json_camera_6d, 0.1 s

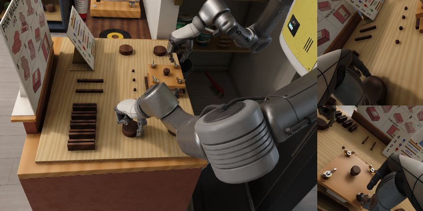R 74 -182 1109, -11 71 69, -99 0 -16, 10, tips 15 32 134, 16 69 135, 7 47 80, -11 43 72. L -93 70 935, -11 72 69, 77 49 -39, 37, tips 12 -11 134, 18 -79 135, 7 -49 67, -11 -46 60. Base. Camera 735, 11 -72 -69
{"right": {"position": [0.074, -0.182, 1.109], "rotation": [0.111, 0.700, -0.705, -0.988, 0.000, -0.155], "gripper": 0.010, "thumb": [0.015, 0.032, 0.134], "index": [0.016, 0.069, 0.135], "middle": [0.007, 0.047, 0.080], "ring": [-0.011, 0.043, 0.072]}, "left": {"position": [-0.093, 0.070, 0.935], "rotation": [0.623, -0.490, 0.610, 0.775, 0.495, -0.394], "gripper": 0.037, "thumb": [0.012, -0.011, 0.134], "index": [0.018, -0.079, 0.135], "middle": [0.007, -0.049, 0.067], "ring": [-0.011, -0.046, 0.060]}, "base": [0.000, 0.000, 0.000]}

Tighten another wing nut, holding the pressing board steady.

{"right": {"position": [0.073, -0.182, 1.107], "rotation": [0.351, 0.676, -0.648, -0.930, 0.172, -0.325], "gripper": 0.010, "thumb": [0.016, 0.032, 0.134], "index": [0.016, 0.069, 0.135], "middle": [0.007, 0.047, 0.080], "ring": [-0.011, 0.043, 0.071]}, "left": {"position": [-0.093, 0.073, 0.937], "rotation": [0.616, -0.496, 0.612, 0.780, 0.491, -0.387], "gripper": 0.022, "thumb": [0.013, -0.043, 0.129], "index": [0.020, -0.054, 0.127], "middle": [0.007, -0.048, 0.067], "ring": [-0.011, -0.046, 0.060]}, "base": [0.000, 0.000, 0.000]}
